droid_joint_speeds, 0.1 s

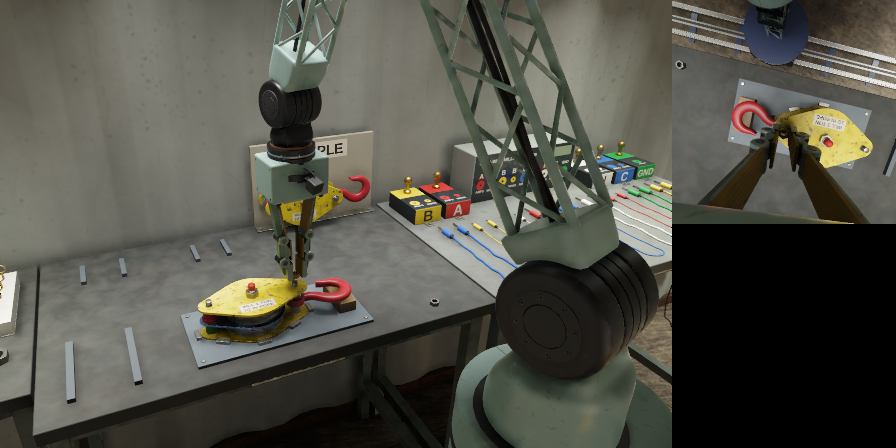R joints 73 28 130 0 22 -169, 190 -539 123, 0 0 -100, 100 10 0, 18. Torso joints 147. Camera 520 376 694, -38 -82 -44, -91 42 1

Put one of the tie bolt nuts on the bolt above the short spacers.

[0.00, 0.07, 0.01, 0.00, -0.08, 0.00, 0.96, 0.000]
